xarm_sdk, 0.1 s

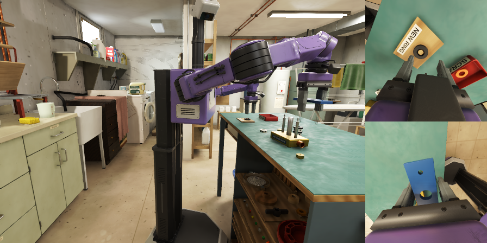R 508 -188 209, 0 0 -100, -92 -40 0, 58. L 347 534 67, 1 0 -100, 66 75 1, 62. Base. Camera 260 -957 307, -28 93 -22, 96 29 0
right.set_servo_cartesian([507.8, -187.5, 209.5, -180.0, -0.1, -66.4])
right.set_gripper_position(524)
left.set_servo_cartesian([347.4, 534.0, 67.2, 179.7, 0.5, 138.6])
left.set_gripper_position(562)
base.move(0.0, 0.0, 0.0)

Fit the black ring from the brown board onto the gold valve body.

right.set_servo_cartesian([508.1, -187.1, 209.6, -179.9, -0.1, -66.4])
right.set_gripper_position(490)
left.set_servo_cartesian([330.8, 526.7, 65.1, 180.2, 0.1, 137.1])
base.move(-0.1, 0.0, 0.0)
